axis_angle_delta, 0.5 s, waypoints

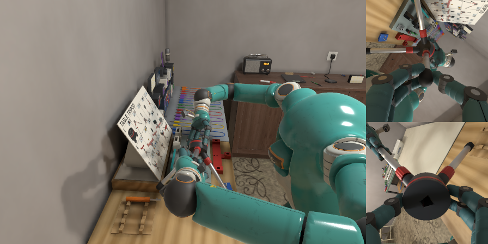R 447 8 255, 3 89 -45, 51 -40 -76, 56, tips 0 -39 145, 12 35 146, -12 34 146. L 460 197 329, -6 -93 -35, 58 -32 75, 9, tips 0 14 144, 12 -11 146, -12 -12 146. Base. Camera 453 751 747, 6 -88 -47, -100 -8 1

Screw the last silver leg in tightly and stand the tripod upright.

right position: 0.0 -0.1 0.0; rotation: 1.00 -0.06 -0.07 0.2; gripper: 4.1; thumb: 0.0 3.8 -1.3; index: 0.0 -3.1 -1.0; middle: 0.0 -3.1 -1.0
left position: -0.2 0.0 0.0; rotation: -0.06 -0.94 -0.35 48.6; gripper: 0.0; thumb: 0.0 -3.2 -2.0; index: 0.0 2.7 -1.5; middle: 0.0 2.7 -1.4
base: 0.0 0.0 0.0
